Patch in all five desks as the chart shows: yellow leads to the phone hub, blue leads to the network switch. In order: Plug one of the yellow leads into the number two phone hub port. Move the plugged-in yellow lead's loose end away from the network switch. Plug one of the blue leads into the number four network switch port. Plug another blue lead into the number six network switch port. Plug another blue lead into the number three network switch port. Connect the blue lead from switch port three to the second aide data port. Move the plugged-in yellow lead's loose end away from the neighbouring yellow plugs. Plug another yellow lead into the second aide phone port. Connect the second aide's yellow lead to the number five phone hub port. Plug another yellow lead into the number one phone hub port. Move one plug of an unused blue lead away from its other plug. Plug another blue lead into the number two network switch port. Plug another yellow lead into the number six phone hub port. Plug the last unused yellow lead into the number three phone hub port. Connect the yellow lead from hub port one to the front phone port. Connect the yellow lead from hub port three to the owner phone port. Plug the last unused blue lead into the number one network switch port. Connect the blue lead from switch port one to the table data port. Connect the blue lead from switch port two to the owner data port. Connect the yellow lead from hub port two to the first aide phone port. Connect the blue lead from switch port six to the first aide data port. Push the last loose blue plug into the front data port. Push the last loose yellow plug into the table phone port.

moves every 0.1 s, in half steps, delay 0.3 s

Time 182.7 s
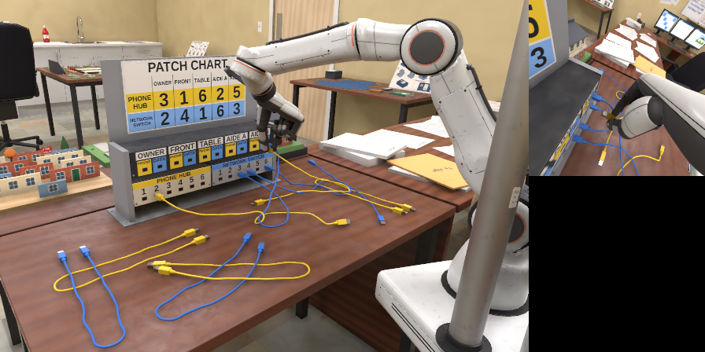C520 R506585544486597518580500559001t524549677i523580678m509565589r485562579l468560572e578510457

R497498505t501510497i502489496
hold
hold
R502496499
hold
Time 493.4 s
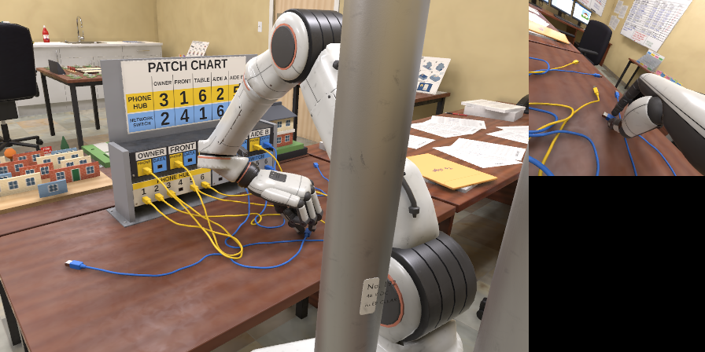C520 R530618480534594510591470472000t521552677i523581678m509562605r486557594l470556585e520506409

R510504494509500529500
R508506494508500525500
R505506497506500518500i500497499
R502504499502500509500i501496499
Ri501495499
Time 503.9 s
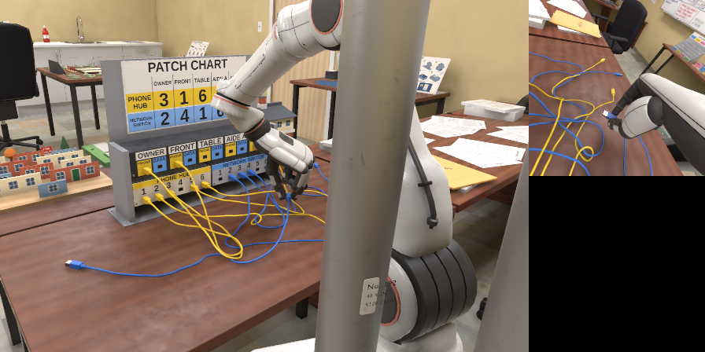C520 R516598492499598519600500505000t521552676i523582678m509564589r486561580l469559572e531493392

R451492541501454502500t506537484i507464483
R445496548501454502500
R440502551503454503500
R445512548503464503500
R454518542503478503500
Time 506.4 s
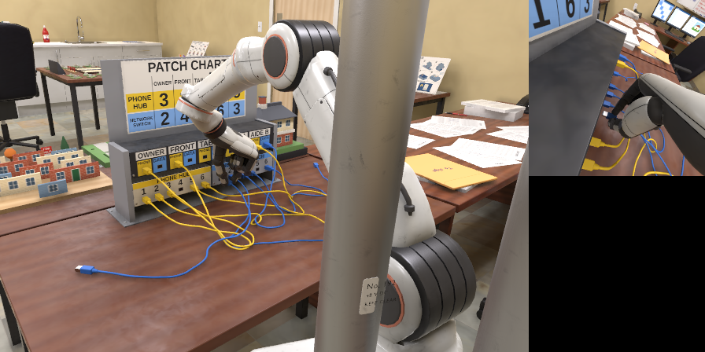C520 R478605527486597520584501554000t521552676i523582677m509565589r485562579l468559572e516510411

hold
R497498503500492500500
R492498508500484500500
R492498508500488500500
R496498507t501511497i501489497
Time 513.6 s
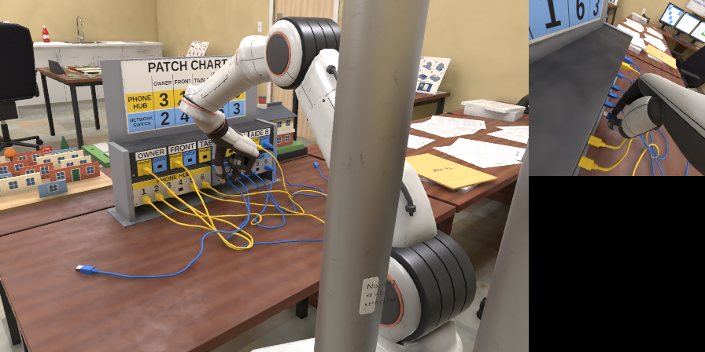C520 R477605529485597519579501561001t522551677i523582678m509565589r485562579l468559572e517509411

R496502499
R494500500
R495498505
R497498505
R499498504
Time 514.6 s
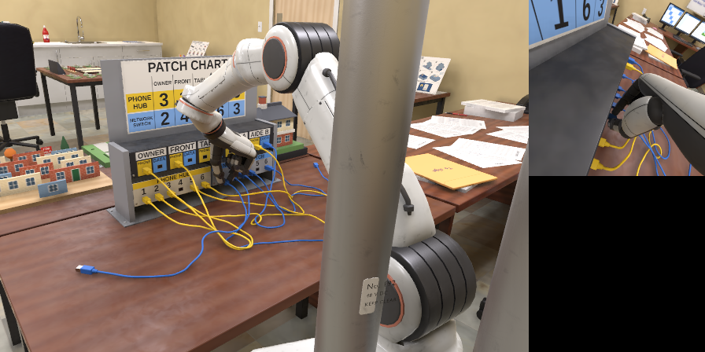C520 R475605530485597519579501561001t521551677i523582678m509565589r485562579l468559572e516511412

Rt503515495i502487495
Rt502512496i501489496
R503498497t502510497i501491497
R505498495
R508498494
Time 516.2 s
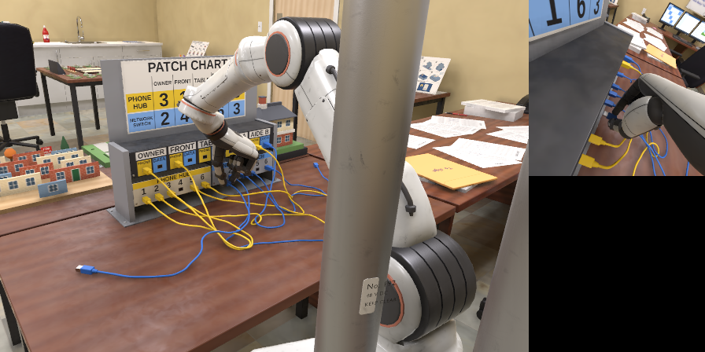C520 R477606529485597519579501561001t521551676i523582678m509565589r485562579l468559572e517510411

R497498503
Rt502511497i502490497
R499498504t503513496i502488496
Rt503515495i502485495
Rt504518494i503483494
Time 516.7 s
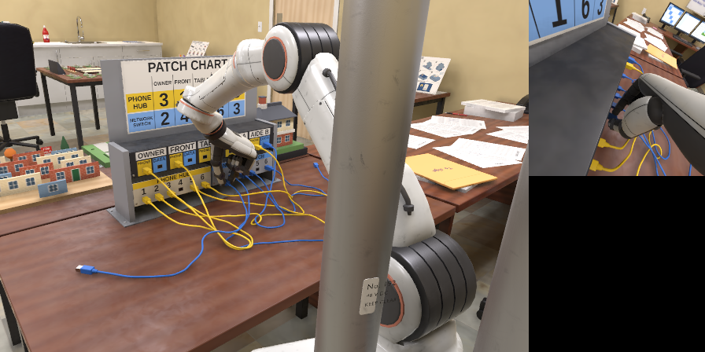C520 R476606530485597519580501561001t521551676i523582678m509565589r485562579l468559572e516511412

Rt504520493i503481493
Rt504522492i504479492
hold
R500498500t504521493
R500498498
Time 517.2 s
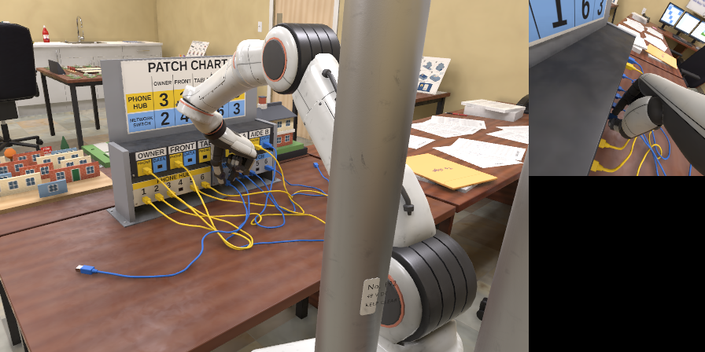C520 R476606530485597519580501560000t520552676i523582678m509565589r485562579l468559572e516511413

R503498495
R506498493
R508498492t503518494i502482494
R508496492t503511497i501488497
Rt502509497i500491497
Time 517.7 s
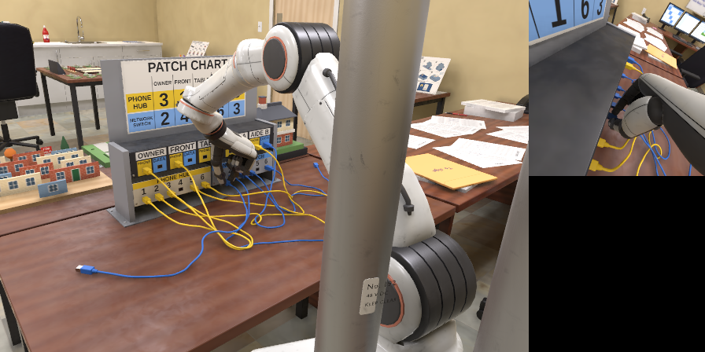C520 R476606529485597519579500561000t521552676i524582678m509565589r485562579l468559572e516510412

Rt502509498
R502500499i501490497
hold
hold
R499492498
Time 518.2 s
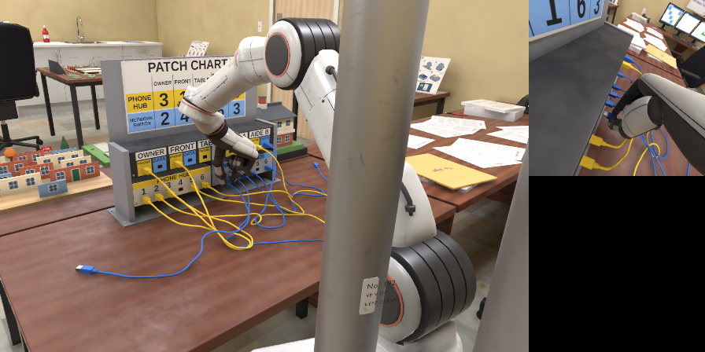C520 R477606528485597519579501561001t521552676i522582678m509565589r485562579l468559572e517509411

R494488499
R493488502
R497496505
R497498503
R497498503
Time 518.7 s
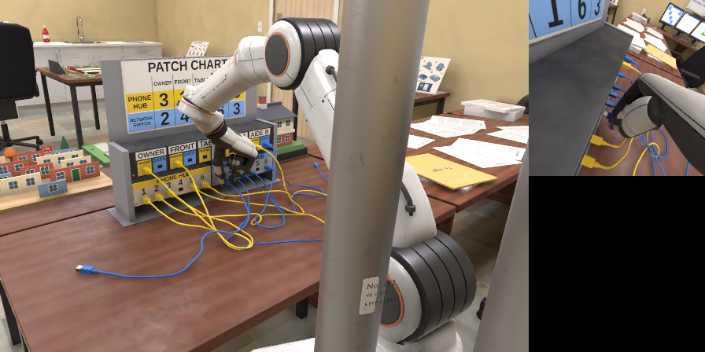C520 R476604528485597519579501561001t521552677i522583678m509565589r485562579l468559572e516509411

hold
R500498502
hold
hold
hold
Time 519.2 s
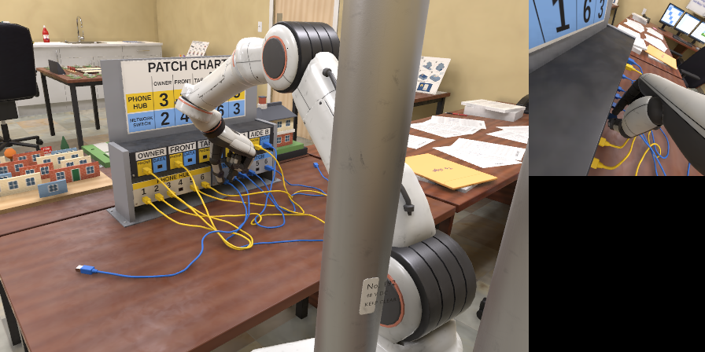C520 R475604530485597519579501561001t521552677i522583678m509565589r485562579l468559572e516511412

R500496502500504500500t502512496i502487496
R497498503500508500500i502487495
R495498505500508500500t502515495i502484495
R495498505501506502500t503518494i503481493
R500498502507502506500t504521493i504479492
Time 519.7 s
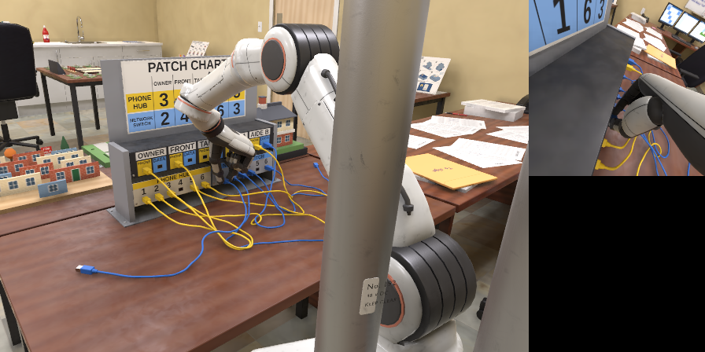C520 R475604530485597519581501558000t521552676i522582678m509565589r485562579l468559572e515512413

R503498497512500511500t505524492i505476491
R503498495515500514500t505527490i505473489
R503498495516500512500t505529489i504470488
R500496498510500509500i503470487
hold
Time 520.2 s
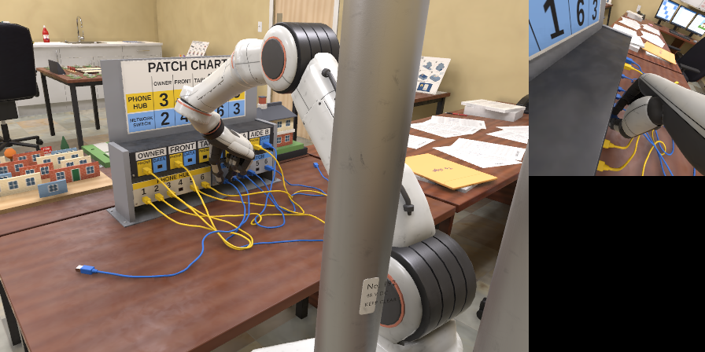C520 R475605531480594527583502556000t521553676i525582678m509565589r485562579l468559572e516509411

R496496499t505526490i494470486
Rt502518492i489484492
Ri492487493
Ri499483492
Rt510491505i498508504m499497517r500496515l502496513
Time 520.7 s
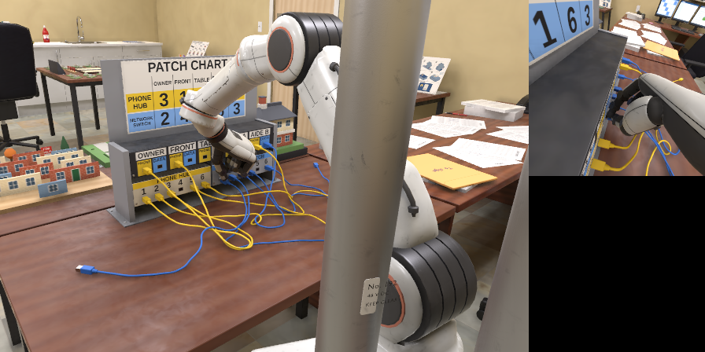C520 R474603531476592531583502556000t512565672i526570675m509565589r485562579l468559572e517507409

Rt510494505i498506504
Rt510484504i498515503m500499509r500498508l501498507
R505508497t509484502i497520502m500500503r500500503l500500503
R505506497t508488501i497524502m500500502
Ri497523503m500500503
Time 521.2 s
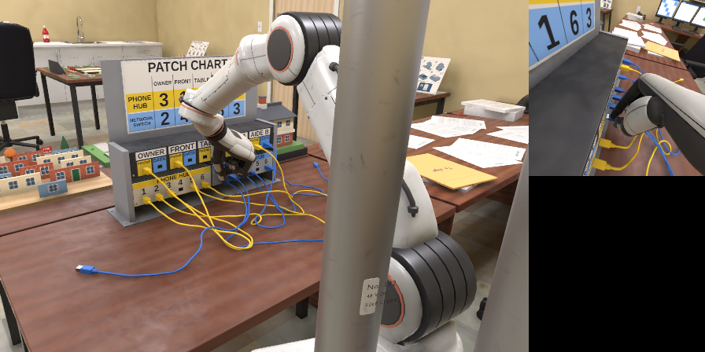C520 R474603531476592531582502557000t514556676i524570676m509561604r486558592l470555583e517507409

R507504496499498498500i497519503
R515496491500492498500i499502501
R522492487502488499500
R524490485502488500500i500499501
R518496486500490500500i500499501
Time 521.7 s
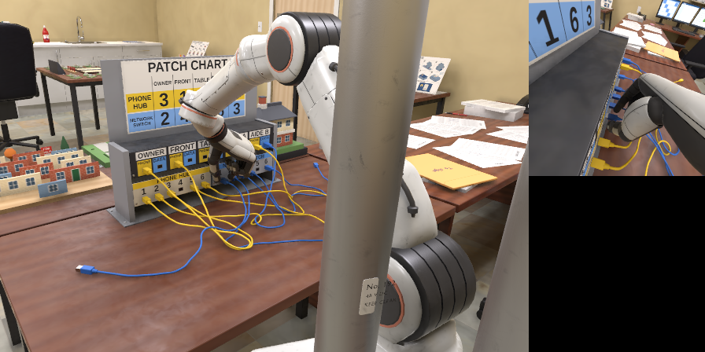C520 R475603530477592530581501559012t522544677i522592678m509562606r486558593l470555584e518506408

R510506492i500497500
R503514497i500497500
R500514498i500497499
R500510498
hold
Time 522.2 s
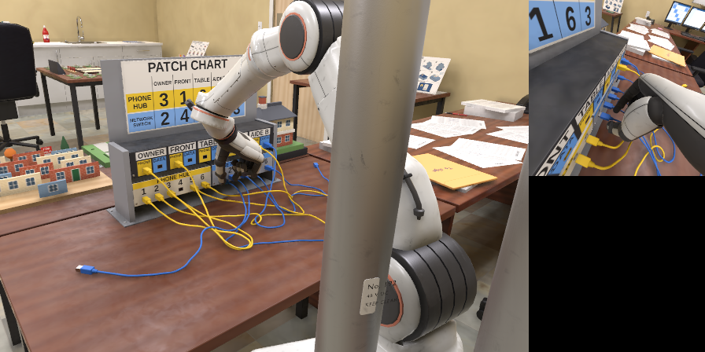C520 R478604528475592529577501564010t522544677i522590679m509562606r486558593l469555585e522503405

R502500499
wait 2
R500500498
R499502498
R499502498
hold
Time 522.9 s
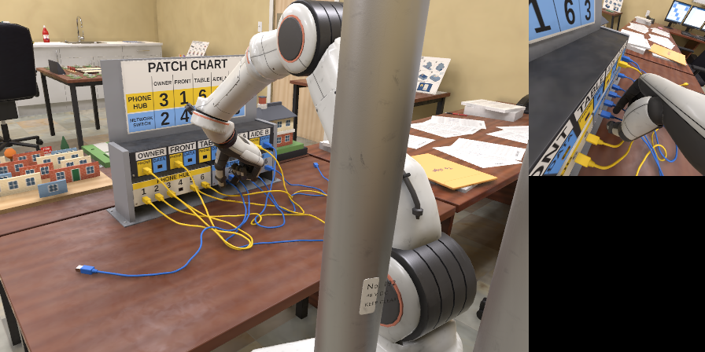C520 R478606528475592529577501564009t522544677i522588678m509562606r486558593l470555585e521503406

R504500501
R503504503
R503502503
hold
hold
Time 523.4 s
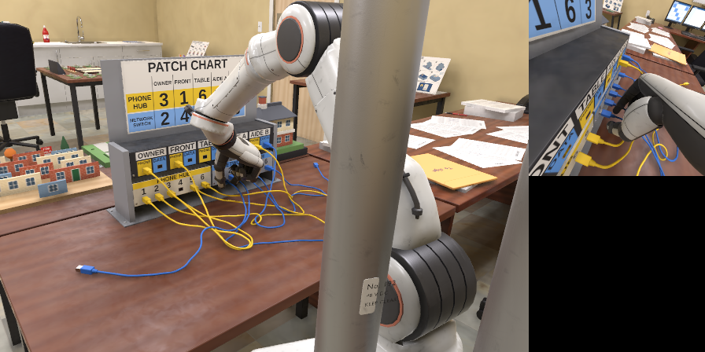C520 R478607528475592529577501564009t522544677i522588678m509562606r486558593l469555585e521504406

hold
Rt499505500i500497501
hold
Rt500505500i501495500
Rt500505500i501493500
Rt500505500i501493500
Rt500505500i500494500
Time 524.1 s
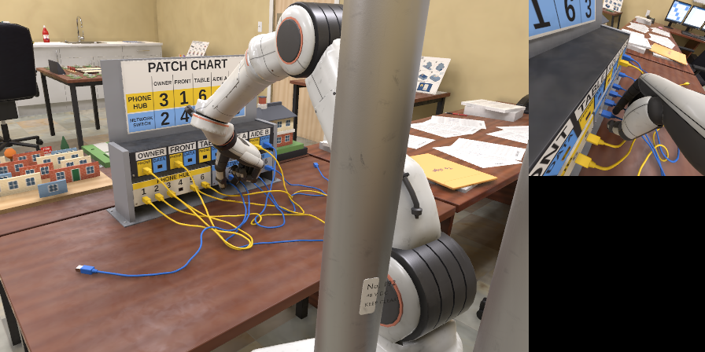C520 R478607528475592529577500564004t521548677i522585679m509562606r486558593l470555585e521504407

Rt500505500i500495500
Rt501507498i502491497m500500499
Rt502518493i504480492m500500496r500500497l501501497
Rt503531488i506467486m500499495r500500496l501501496
Rt502524491i504473490m500500495r500500496
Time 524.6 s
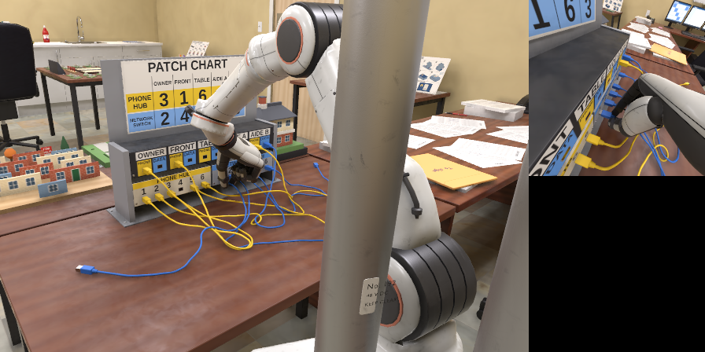C520 R478607528475592529577500564000t521553677i523578680m509562605r486558593l469555585e521504407

R500494500t502524492m500500495r500500496l501501496
R496492501t503528489i504468486m500500495r500501496
R489490503t502531487i500464483m500500496r500501496l501501497
R486492505t503535485i502461481m500500496r500501496l500501497
R488494505t506538482i507457478m500500496r500501496l500501497
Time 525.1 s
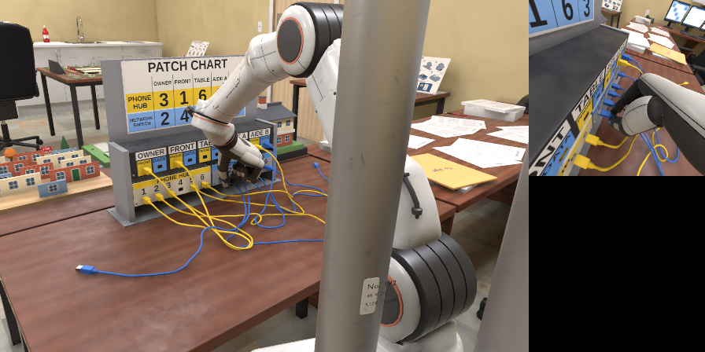C520 R479607528476593529577501563000t522557676i529577680m509562598r486558587l470557579e521504407

R486494507t507539481i508456477m500500496r500501496l500501497
R486494507m500501496r500501496l500501497
R484492508l500501497
R481492512m500502498r499502498
R478492513
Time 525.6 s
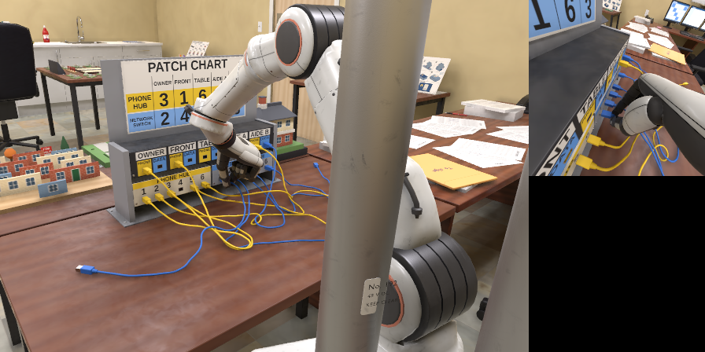C520 R478607529476593529577501563000t518558675i523577679m509562592r486559582l470559575e520505407

R476492515
R473490516
hold
hold
R490492506t509538482
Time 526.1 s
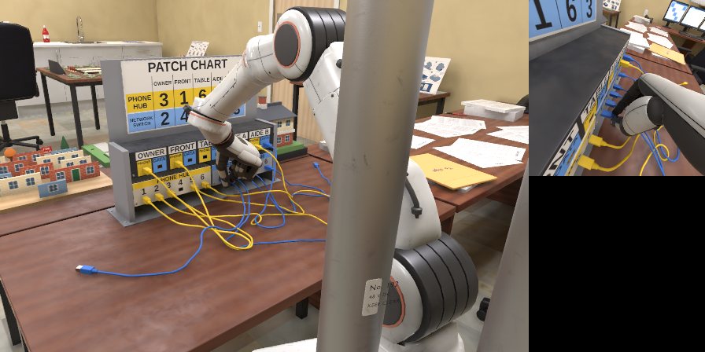C520 R477607529477593528578501563000t517558675i523577679m509564589r485561580l469559572e519506408

R500492498t507525489i506470486m500500503r500499502l501499502
R502492499t505498498i500502498m500497506r500497509l501498504
R498488500t504480501i498519499m500498509r500498507l501497510
R492474500t503476502i498523500m500499507r500498511l501498506
R492458500t501478502i498521499m500500504l500499503
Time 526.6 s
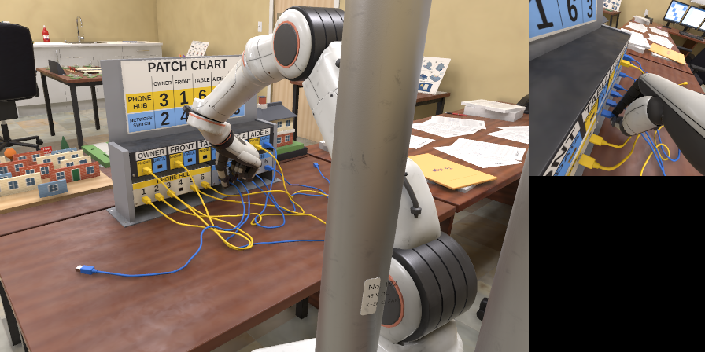C520 R477607529476593529577500563000t518557675i523577679m509563592r486559582l469558574e520505407

R513454481500498500500t500492501i499512500m500500503r500498504l500500502
R529454458498494500500i500504500m500500503r500500502
R516462426499492498500t500502500i500498501m500500503l501500502
R489476403497490497500i500496501m500500503l501500502
R464490394495488497500i500496500m499500503
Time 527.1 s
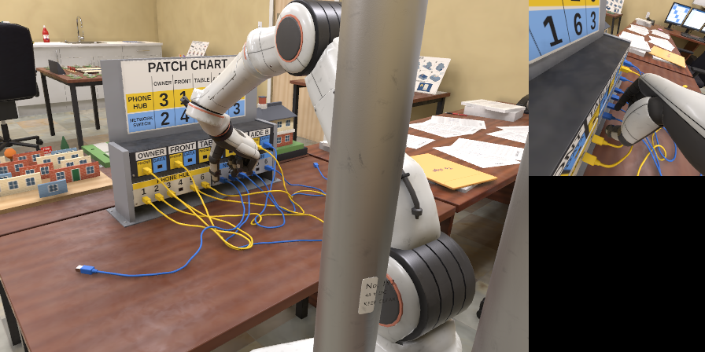C520 R477599526475592529576500565026t521534677i521601677m509562600r486557593l469556581e524500401

R451496397495486497500m499500503l500499502
R443498397495484495500
R443498397495484495500
R441500399493484496500
R438502402493482496500
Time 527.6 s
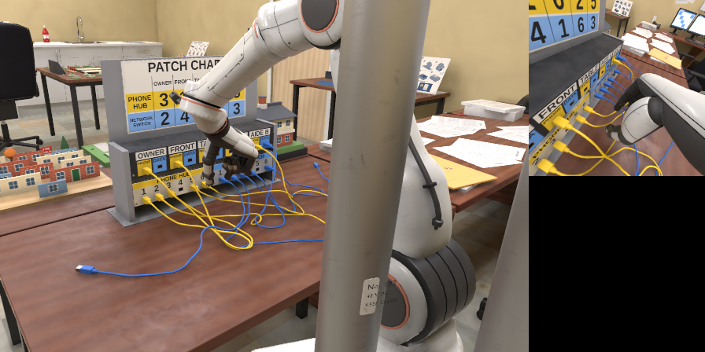C520 R469595497475594524567499574022t521536677i522598678m509561605r486557594l469555584e528491385

R430504407493482494500
R423506411493482494500
R415508417493482496500
R411510426495482497500
R405514433495482495500
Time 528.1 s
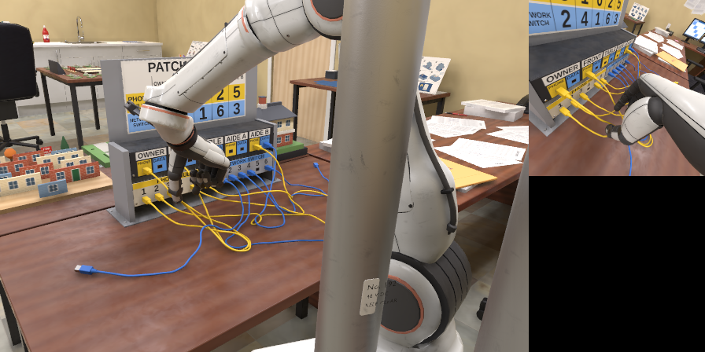C520 R451596471477596516555499583022t521536677i522598678m509561605r486557594l469555584e526490377

R400516438495482495500
R399516440497484497500
R403518443496486499500
R401522442496486499500
R406528446497488497500
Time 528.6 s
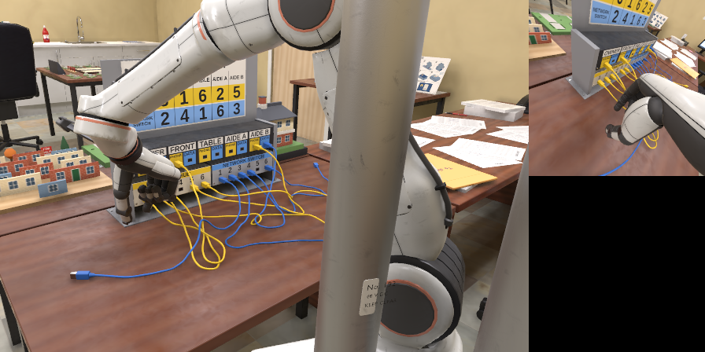C520 R427599454480597511543499590023t521536677i522598678m509561605r486557594l469555584e513495376

R432538458498492500500
R461546476500494502500
R484542490500496502500
R497530497
R500514498
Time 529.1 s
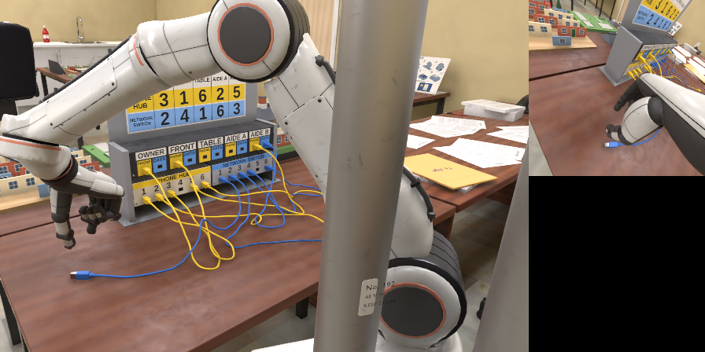C520 R404607441482598507534500594023t521536677i522598678m509561605r486557594l469555584e498503376

R502502499
hold
hold
R508498494
R514498487
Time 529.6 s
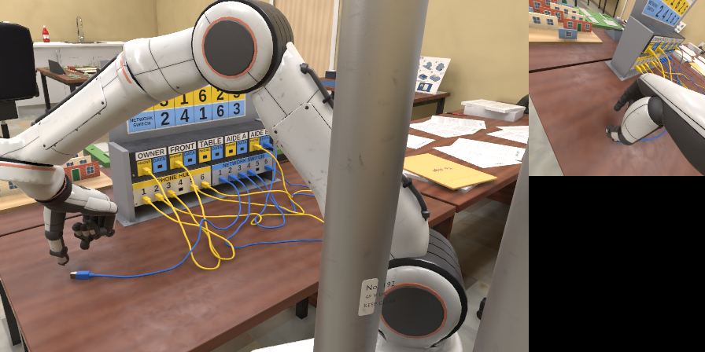C520 R403613440482598507533500594023t521536677i522598678m509561605r486557594l469555584e497505376

R517498482500494500500
R517498480500484500500
R516498483500472500500
R513496489500462500500
R510496492500458502500
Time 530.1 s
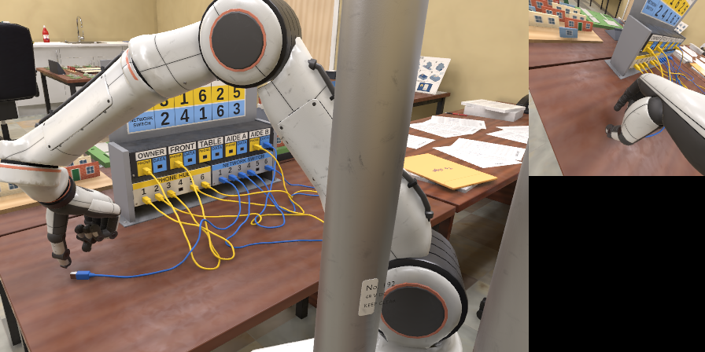C520 R406613436481598505525500597023t521536677i522598678m509561605r486557594l469555584e500502374

R511498490498458501500
R516498485498472500500
R519496482500486500500
R516496483
R512498486
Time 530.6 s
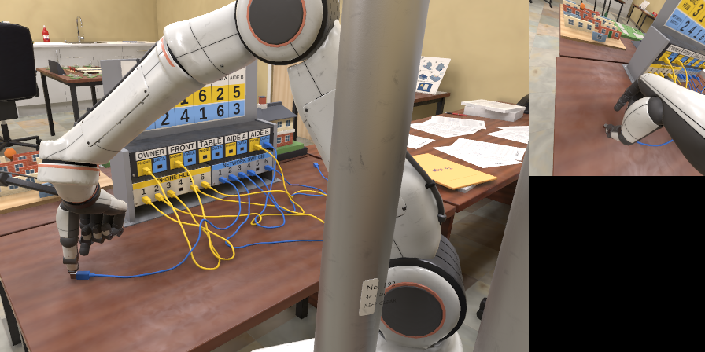C520 R409613433481598498493500600023t521536677i522598678m509561605r486557594l469555584e510495374

R508500492500500500500
hold
hold
hold
R502498507t500505500i500494500
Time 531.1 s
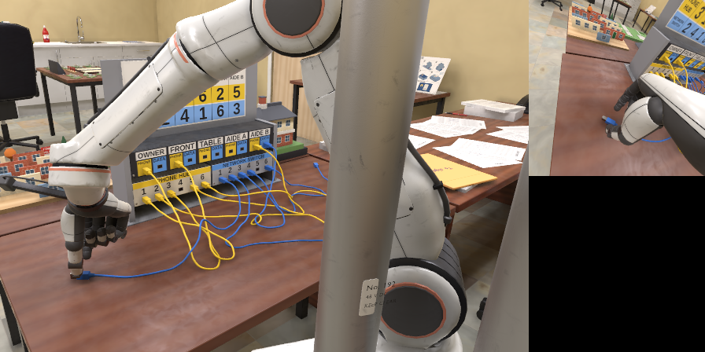C520 R411613430481598498491500600023t521536677i522598678m509561605r486557594l469555584e513494372

R502500515t500511500i500489500
R502502517t500512500i501488500
R502502517t500512500i501487500
R502500517500498502500t500500499i500498499
R502500515t500500499i500498499m500500499r500500498l501501499
R504500516t500503500i500497500m500501500r500500499l501500500
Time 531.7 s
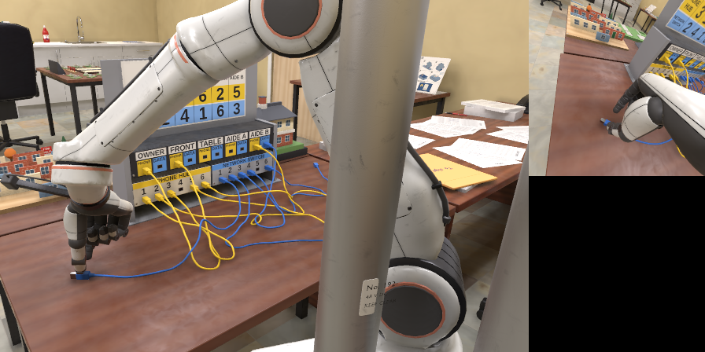C520 R411614433481598498491500600007t522546677i522587678m508561605r486557594l469555584e512494373

R502502515t500503501i500498501r500500501
R501508511504500501500t500503501i500497501m500500501r500500501
R501514502t500501500i500498500m500499500
R502516499506500500500t500502499i500497499m500500499r500500498l500500499
R502512499t500502500i500499500m501500500r500500499l500501500
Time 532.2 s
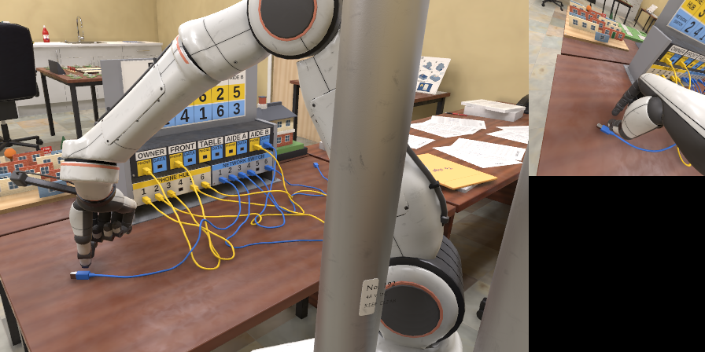C520 R411615438480598498490500599000t522550677i523581678m508562605r486557594l470555584e512495375

R502506499504500501500m500500501r500500501
R502502499i500501500m500500501r500500501l500500501
hold
hold
hold
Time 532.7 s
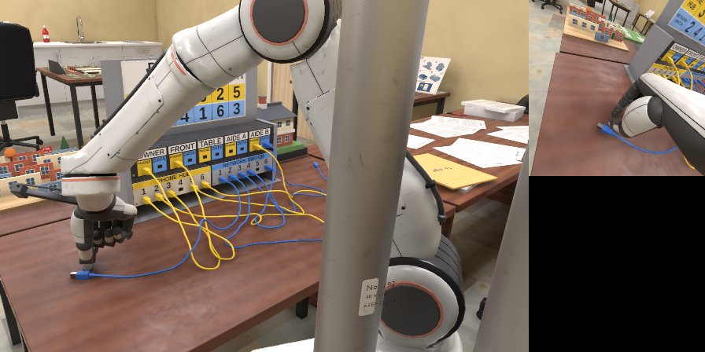C520 R411618438480598502490496599000t522553677i523580679m509562606r486557594l470556584e510496375

R502500500
R502504500
R502506500
R502498500
hold
hold
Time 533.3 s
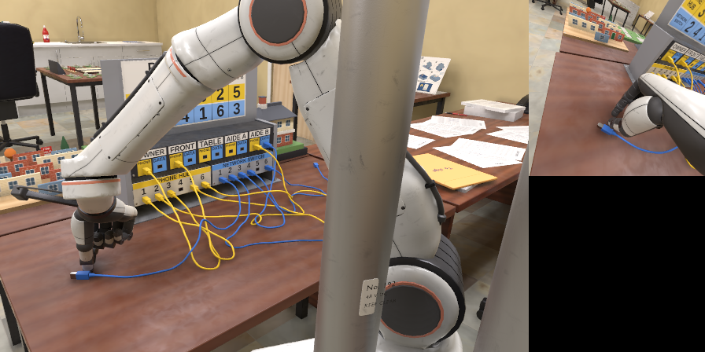C520 R411619438480598502490496599000t522553677i523580678m509562606r486557594l469555585e510496375

R502498499
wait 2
R501498504486498499500t499500499
R500496508474496498500
R500494508470498497500
R501492504472500497500
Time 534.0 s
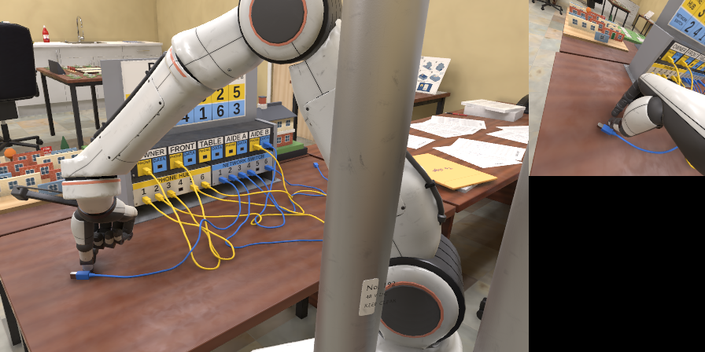C520 R412619438481598498489500599000t522553677i523580678m509562606r486557594l469555585e510496376

R500494502472500497500
R500496500472500497500
R502498499472500497500
R502496499472500497500
R501498494474500498500
